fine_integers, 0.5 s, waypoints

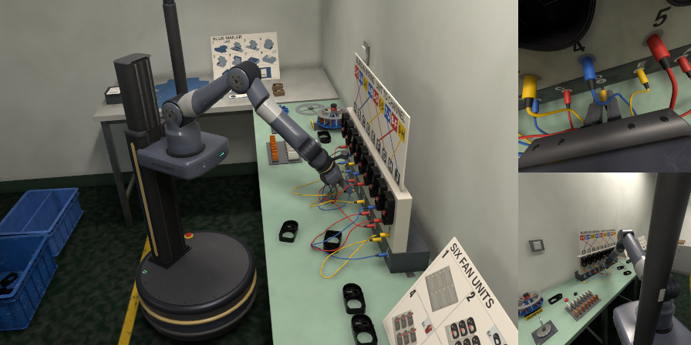R 744 103 49, 51 37 -78, 59 -81 0, 10. Base. Camera 1310 -1245 956, -50 71 -49, 83 55 -6
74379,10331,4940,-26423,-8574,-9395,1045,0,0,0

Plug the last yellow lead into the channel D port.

75164,10902,4952,-26422,-8570,-9392,0,-12,18,0
